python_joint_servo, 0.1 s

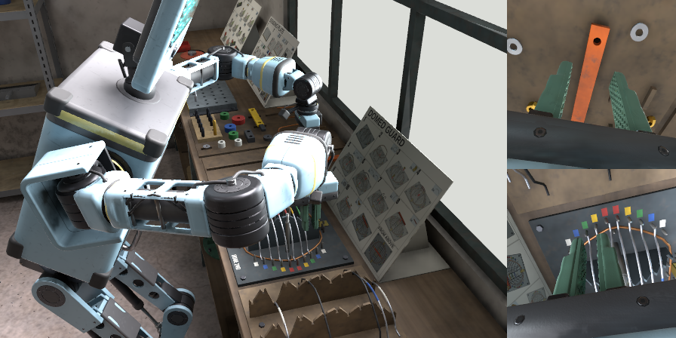R joints 130 26 -101 99 100 -83 -37, 498 -94 148, 1 0 -100, -95 -31 -1, 13. L joints 112 67 -91 98 87 -85 48, 497 418 72, 0 0 -100, -30 95 0, 40. Torso joints 402. Base. Camera 464 -1029 868, -8 85 -52, 100 8 -4
right.servo_j([2.263, 0.462, -1.761, 1.731, 1.747, -1.446, -0.651])
right.gripper.move(0.013)
left.servo_j([1.949, 1.177, -1.581, 1.705, 1.525, -1.481, 0.836])
left.gripper.move(0.040)
torso.move(0.402)
base.move(0.000, 0.000, 0.000)

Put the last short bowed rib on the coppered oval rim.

right.servo_j([2.232, 0.496, -1.772, 1.598, 1.735, -1.453, -0.811])
left.servo_j([1.937, 1.172, -1.588, 1.698, 1.522, -1.470, 0.834])
torso.move(0.406)
